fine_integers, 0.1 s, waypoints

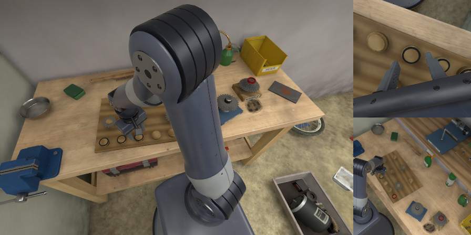R 384 193 67, 0 0 -100, -51 86 0, 51. Camera 9 133 668, 55 -17 -82, -30 -95 0
38407,19262,6730,-8248,30267,-10,5141

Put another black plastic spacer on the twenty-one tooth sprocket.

38427,19439,6083,-8236,30249,82,5141
